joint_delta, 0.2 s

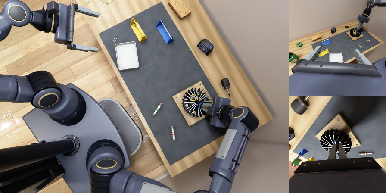R joints 37 49 47 77 -32 72 -125, 536 -231 88, -7 40 -92, -69 -68 -25, 9. L joints 0 -33 -10 129 26 45 108, 336 215 320, 68 -49 -54, -63 -77 -9, 110. Torso joints 491. Base. Camera 274 -144 990, 9 12 -99, 79 -61 0

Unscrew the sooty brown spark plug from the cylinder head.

R526531564493450531210491 B500500500
